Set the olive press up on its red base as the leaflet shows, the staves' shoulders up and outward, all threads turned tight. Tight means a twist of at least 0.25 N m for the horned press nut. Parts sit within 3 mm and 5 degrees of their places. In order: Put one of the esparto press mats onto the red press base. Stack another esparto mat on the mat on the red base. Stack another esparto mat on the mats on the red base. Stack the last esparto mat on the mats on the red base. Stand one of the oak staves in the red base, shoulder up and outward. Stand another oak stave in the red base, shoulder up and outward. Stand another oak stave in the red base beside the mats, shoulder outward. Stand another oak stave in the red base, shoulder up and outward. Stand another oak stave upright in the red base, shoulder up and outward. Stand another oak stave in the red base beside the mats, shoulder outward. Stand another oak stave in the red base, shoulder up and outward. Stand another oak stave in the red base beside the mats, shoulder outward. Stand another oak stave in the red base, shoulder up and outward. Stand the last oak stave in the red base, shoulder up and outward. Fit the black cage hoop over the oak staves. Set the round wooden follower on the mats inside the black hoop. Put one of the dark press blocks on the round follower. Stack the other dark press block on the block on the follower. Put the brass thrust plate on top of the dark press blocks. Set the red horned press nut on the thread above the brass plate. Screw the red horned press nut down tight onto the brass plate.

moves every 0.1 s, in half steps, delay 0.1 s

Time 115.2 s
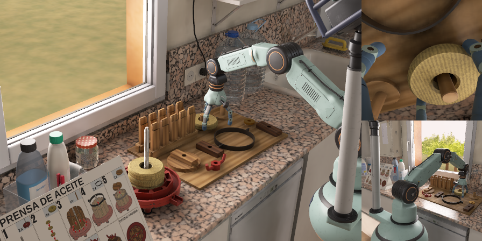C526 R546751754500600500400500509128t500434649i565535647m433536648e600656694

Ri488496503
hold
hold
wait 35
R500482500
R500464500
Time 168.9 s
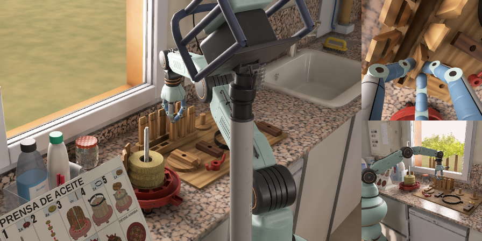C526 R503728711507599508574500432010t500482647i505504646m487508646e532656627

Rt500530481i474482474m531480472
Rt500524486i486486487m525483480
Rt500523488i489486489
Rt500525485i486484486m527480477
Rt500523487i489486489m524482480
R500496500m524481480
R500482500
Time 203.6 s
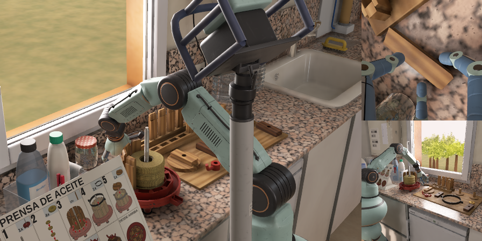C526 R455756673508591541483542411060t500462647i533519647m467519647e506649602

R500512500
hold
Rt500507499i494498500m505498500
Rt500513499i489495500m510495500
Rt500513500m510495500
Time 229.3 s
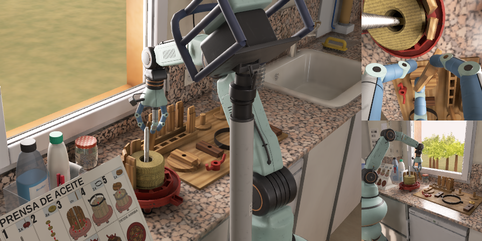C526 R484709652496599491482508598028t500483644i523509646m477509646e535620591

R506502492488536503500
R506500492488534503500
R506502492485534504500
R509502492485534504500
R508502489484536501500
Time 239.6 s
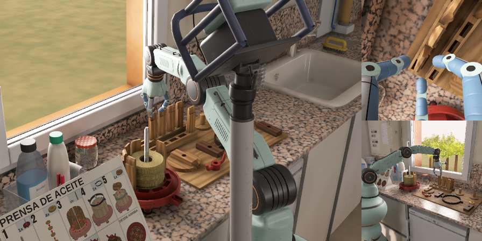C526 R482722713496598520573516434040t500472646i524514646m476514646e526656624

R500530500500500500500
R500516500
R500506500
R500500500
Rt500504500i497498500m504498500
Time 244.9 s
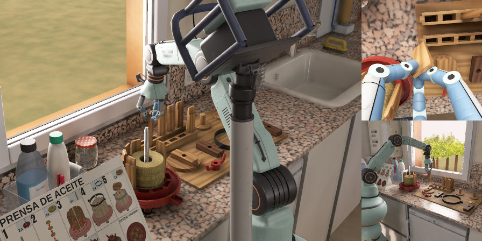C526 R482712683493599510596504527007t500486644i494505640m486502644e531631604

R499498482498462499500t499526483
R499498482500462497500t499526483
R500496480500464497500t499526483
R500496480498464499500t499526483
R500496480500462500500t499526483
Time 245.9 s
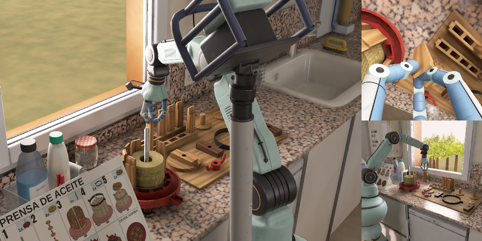C526 R482710672490599504555503583007t500486644i494505640m486502644e534625599

R499494467499464502500t499526483
R500492463499462502500t499526483
R501492456500464500500t499526483
R500492443502464501500t499526483
R499498437500468503500t499526483
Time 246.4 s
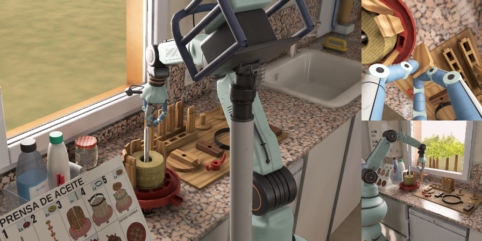C526 R482709662489599500523503597007t500486644i494505640m486502644e536621593

R498508442499476502500t499526483
R499512462500486500500t499526483
R500508483t499526483
Rt499526483
Rt499526483
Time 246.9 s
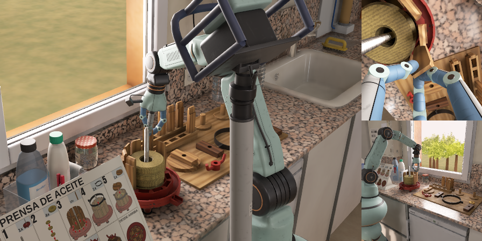C526 R482710650488599499504502600007t500486644i494505640m486502644e538617586

R500500500t499526483
R500500500500494500500t499526483
R501502498500484500500t499526483
R501504498501476498500t499526483
R501504496501474498500t499526483
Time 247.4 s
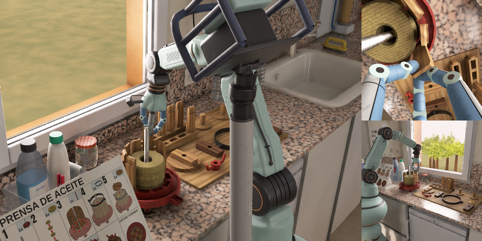C526 R482710650488599498499502600007t500486644i494505640m486502644e538617586

R501502496501472498500t499526483
R502502497503472500500t499526483
R501502498502472501500t499526483
R502504497500474500500t499526483
R501504498501482498500t499526483
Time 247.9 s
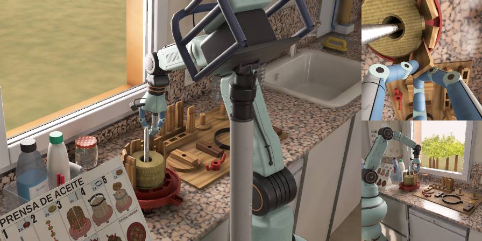C526 R482711649489599497474500596007t500486644i494505640m486502644e538617587

Rt499526483
R500500500500498500500t499526483
Rt499526483
Rt499526483
R500504500t499526483
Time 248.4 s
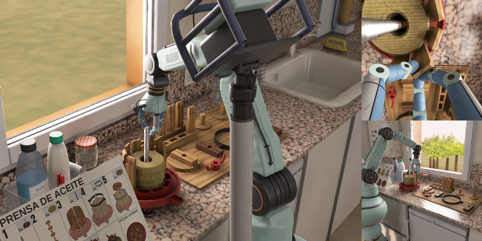C526 R482712649490599496466500594007t500486644i494505640m486502644e537617587

R501514498t499526483
R501522498t499526483
R500526500t499526483
R500526500t499526483
R500524500t499526483
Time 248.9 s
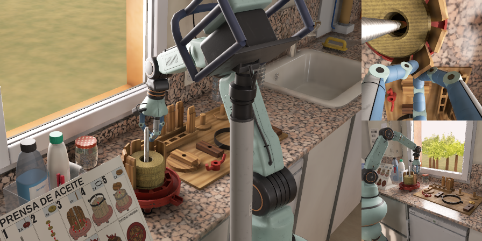C526 R483716649490599496466500594007t500486644i494505640m486502644e537618588

R500518500t499526483
R500510500t499526483
Rt499526483
Rt499526483
Rt499526483
R500502500500506500500t500514492i489490489m519493489
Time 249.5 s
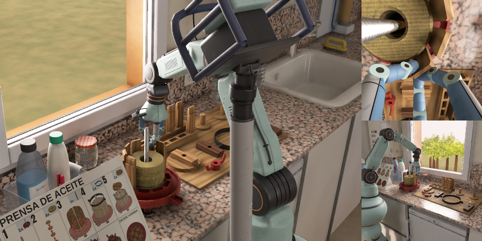C526 R483720648490599496466500594007t500486644i494505640m486502644e536619589

R500502500500516500500t500499500i499500500m501500500
R502502501500524500500t500498500i502501500m499501500
R502502501500526500500t500496500i504501500m497502500
R503502500500526500500t500494500i513505502m497504500
R503502500500528500500t500491501i517507504m497506501
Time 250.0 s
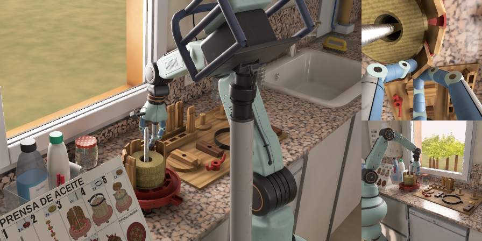C526 R483720649490599498480500598011t500483645i496506640m484503644e536619588

R503502500500528500500t500493502i518504505m496507503
R503502500500528500500t500499501i514502504m495508503
R502502501500520500500t500502501m494508504
R502502501500510500500i505500501
Rm499501501
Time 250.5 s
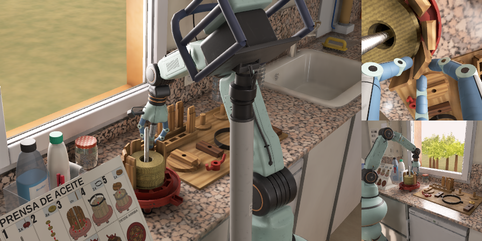C526 R483720649489599500502500600027t500476646i516511645m482510646e537618587

Ri502500501m501498499
hold
hold
Rm501499500
hold
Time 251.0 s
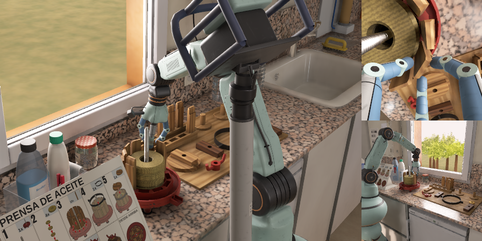C526 R484720649489599500505500600030t500477647i520511647m479512647e537618587

hold
hold
hold
R500478500
R499456502500498500500t500495500i504503500m496502500
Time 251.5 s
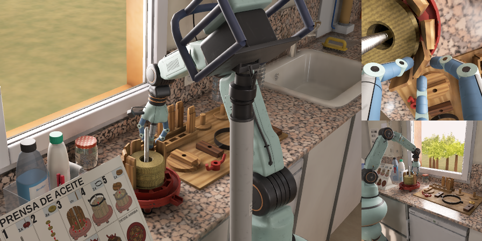C526 R484720649489599500505500600030t500477647i520511647m480512647e537618587

R490458510501490498500
R480472520501478496500
R477486525499470494500
R481492523501466496500
R484496518501462496500
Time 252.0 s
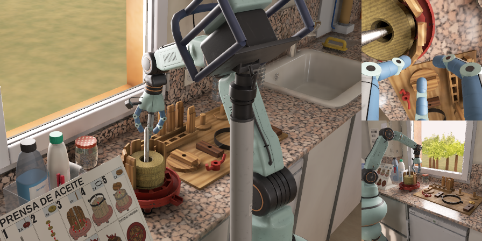C526 R480711652492600499491500600039t500472647i524514647m476514647e536619588

R486498515501462496500
R488498513502462497500
R488500513502462497500
R488500513502462497500
R488504513501462496500
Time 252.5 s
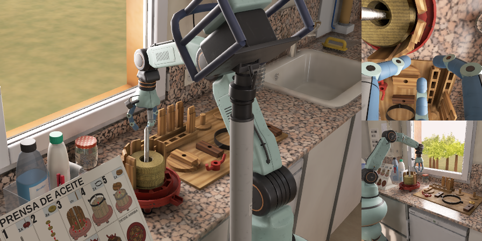C526 R477710657496600498457500590039t500472647i524514647m476514647e531623593

R483508513502462497500
R479512515502464497500
R471516519502472497500
R467518521501480498500
R478512513
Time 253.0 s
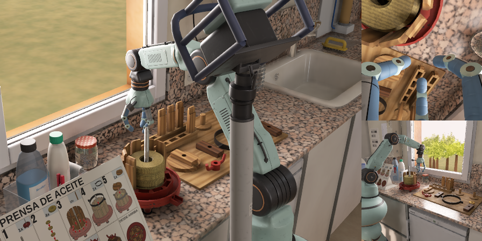C526 R472713661500600499430500571039t500472647i524514647m476514647e526628597

hold
R500500500502500501500
hold
hold
hold
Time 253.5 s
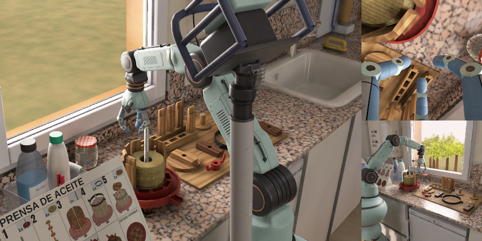C526 R469715662500600500426500568039t500472647i524514647m476514647e524631599

B498496500
B494489500
R504500501 B489482500
R506500502500500500500 B485476499
B483471499
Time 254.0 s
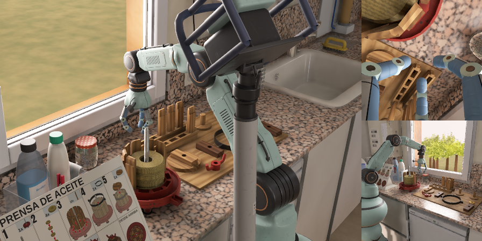C526 R472715664500600500427500568039t500472647i524514647m476514647e528631601

B482468500
B481467500
B481468499
B483471499
B485475500
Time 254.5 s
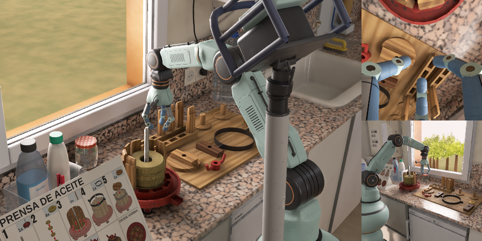C526 R492715671500600500427500568039t500472647i524514647m476514647e547631607

B489481500
B493488500
hold
B500497500
B501494500
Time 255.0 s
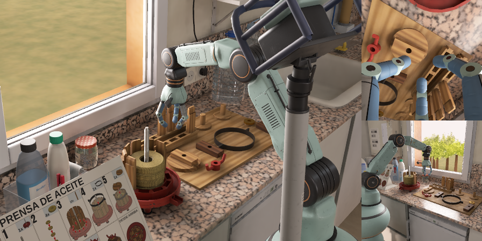C526 R502715675500600500427500568039t500472647i524514647m476514647e556631611

B501487500
B500481500
B500477500
B500474500
B500470500
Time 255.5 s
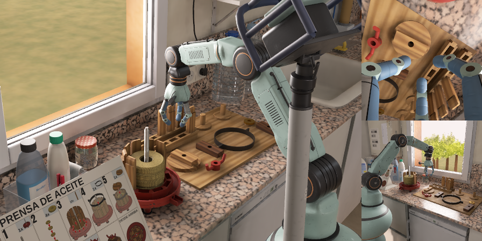C526 R506715681500600500427500568039t500472647i524514647m476514647e561631617

B500467500
R503500502 B500465500
B500464499
B500463499
B500463500
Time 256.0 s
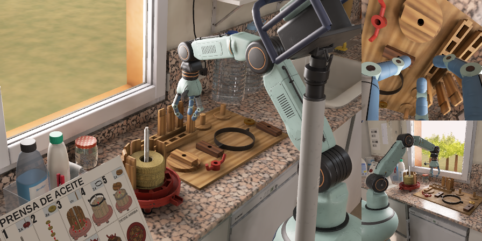C526 R517715694500600500427500568039t500472647i524514647m476514647e572631631

B500464500
B500466500
B500468500
B500471500
B500475500
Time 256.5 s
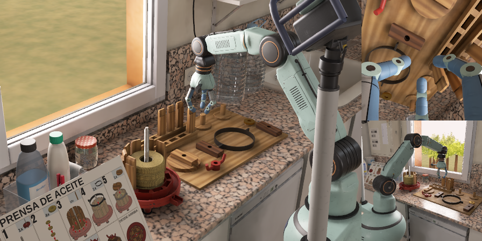C526 R529715709500600500427500568039t500472647i524514647m476514647e584631646

B500479500
B500483500
B500488500
B500493500
hold
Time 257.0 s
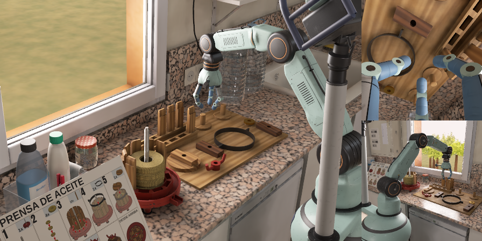C526 R536715718500600500427500568039t500472647i524514647m476514647e591631654

hold
R481502513
R459506532
R439514549
R429518557
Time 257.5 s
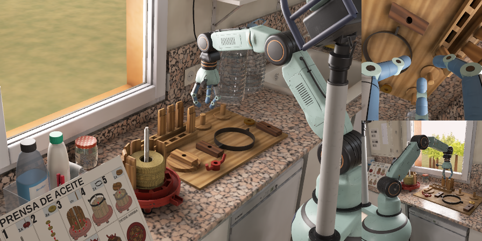C526 R532715721500600500427500568039t500472647i524514647m476514647e588635657

R437520548
R456520532
R478512516
hold
hold
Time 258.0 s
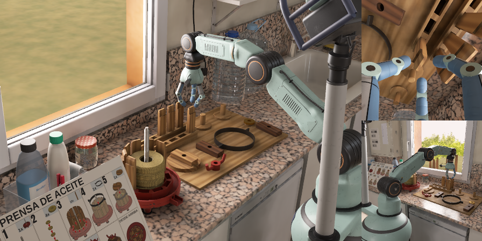C526 R519720731500600500427500568039t500472647i524514647m476514647e578656668

R500500500
R499504502
R500518503
R502534501502498501500
R502538501
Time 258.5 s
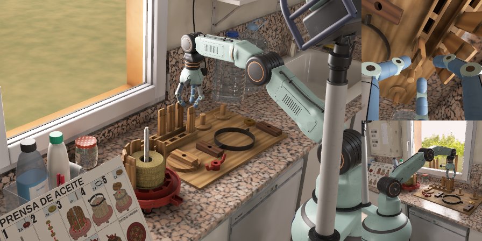C526 R519720732500600500427500568039t500472647i524514647m476514647e578656668

R500530500
R500516500
R500504500
hold
Rt500505500i495497500m505497500
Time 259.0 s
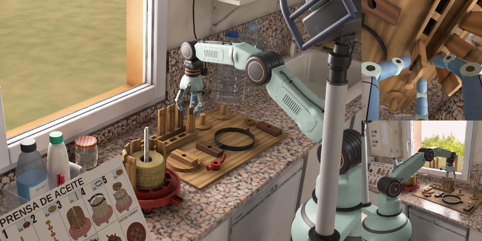C526 R519727732499600501426499568039t500472647i524514647m476514647e578656668

hold
Rt500505500i495497500m505497500
Rt500505500i495497500m505497500
Rt500505500i495497500m505497500
Rt500505500i495497500m505497500
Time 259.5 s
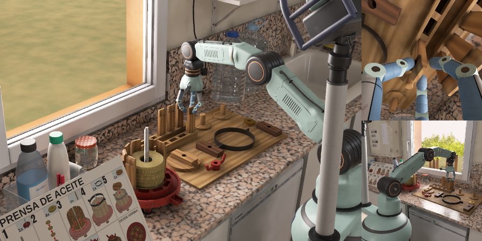C526 R519727732499600501426499568025t500479647i518511647m482510647e578656668

Rt500505500i495497499m505497499
Rt500505500i495497499m505497499
Rt500505500i495497500m505497500
Rt500499500m500499500
Ri496497500m499500500
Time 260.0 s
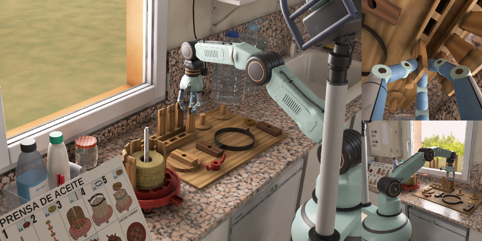C526 R519727732499600501426499568013t500485647i512508647m488507647e578656668

R500502500t500499499i495496499
Ri495496499
Rt500509496i492495495m509495495
Rt500521489i480487484m523486484
Rt500530481i471481471m533481472
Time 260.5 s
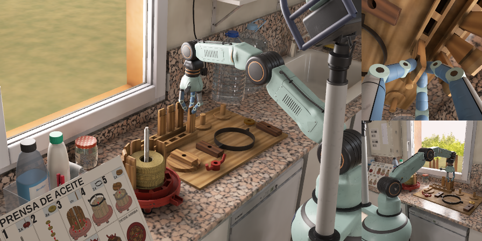C526 R519727732499600501426499568007t500484646i505506646m491506645e578656668

Rt500531480i471479470m530481473
Rt500530480m530481472
Rt500529481i470480469m529481472
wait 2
R500482500
R500462500
R500452500
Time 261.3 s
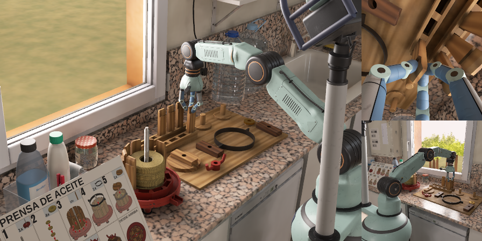C526 R519726732499600501426499568003t500486646i504505645m494505644e578656668

R501452496
R500454470498502499500
R497458440497504498500
R495466415495508496500
R494476399494510495500
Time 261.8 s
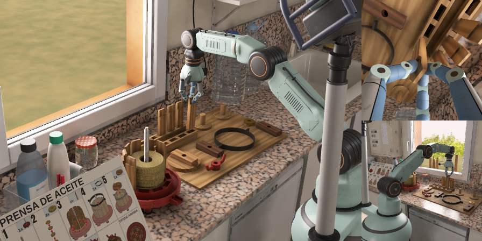C526 R519714725500600500427500569003t500486646i504505645m494505644e579648663

R492482392495512496500
R493486391495514496500
R492488392495514496500
R492488392495516496500
R491488394495518496500
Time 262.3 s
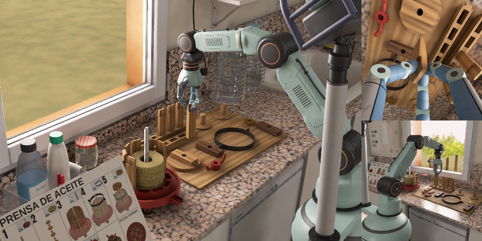C526 R517709697503600496436505576003t500486646i504505645m494505644e583632647

R489488390495518496500
R488488392498518496500
R486488393498520496500
R484490394497520498500
R481490394498522499500
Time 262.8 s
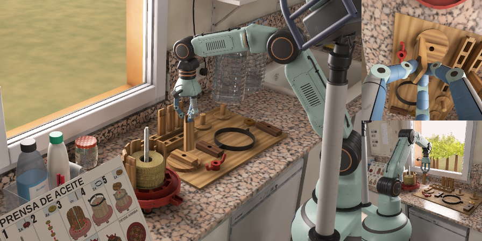C526 R514706667505600493450508586003t500486646i504505645m494505644e586623633

R478488395500524497500
R477488396500524497500
R472490395501524498500
R467490396502524501500
R461492397502526501500
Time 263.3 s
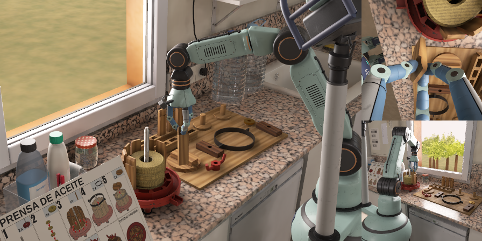C526 R509703639506600493470508595003t500486646i504505645m494505644e587620623

R455494402503526500500
R443496409504528501500
R430502419505528504500
R417514444506524505500
R411528472508520506500
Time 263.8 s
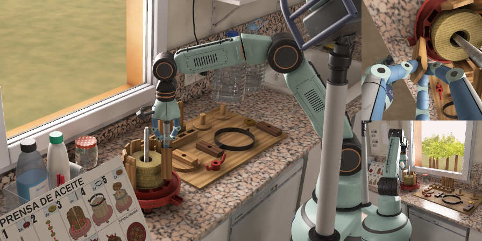C526 R495702614503600496494504600003t500486646i504505645m494505644e578624613

R431540496505512504500
R459544509502506504500
R482528511
hold
hold
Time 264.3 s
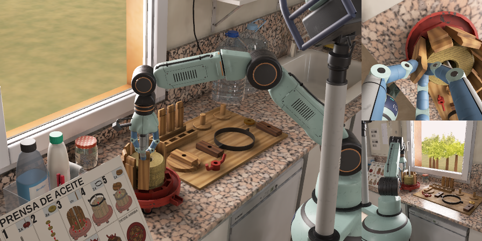C526 R479710611500600500505500600003t500486646i504505645m494505644e565635611

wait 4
R502500501
hold
hold
hold
R498506503500500497500
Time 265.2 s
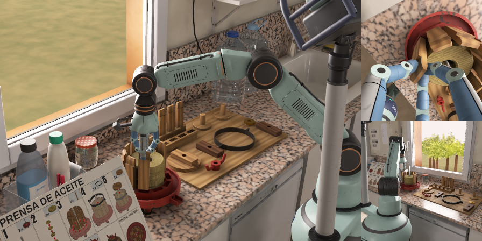C526 R480711611500600500505500600003t500486646i504505645m494505644e566635611

R498514506
R498520506
R499520502498498499500
R500522500
R500524500500500500500
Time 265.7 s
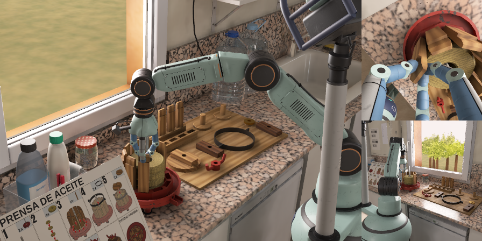C526 R479714612501600499504501600003t500486646i504505645m494505644e564637612

R500524500
R500522500
hold
R500504500
hold
